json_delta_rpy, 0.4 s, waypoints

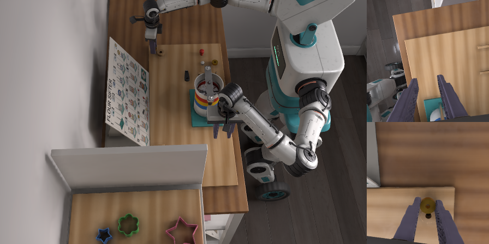R 645 -275 56, 0 0 -100, -15 -99 0, 29. L 395 323 270, -1 0 -100, 100 -1 -1, 38. Base. Camera 602 1020 1569, -5 -50 -86, -100 5 2

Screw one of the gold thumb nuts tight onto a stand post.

{"right": {"position": {"x": -83.7, "y": 88.2, "z": 103.9}, "rotation": {"roll": 0.0, "pitch": 0.0, "yaw": 22.8}, "grip": 0.00}, "left": {"position": {"x": -0.1, "y": 0.1, "z": 0.1}}, "base": {"forward": -0.1, "left": 0.0, "turn_left": 0.0}}
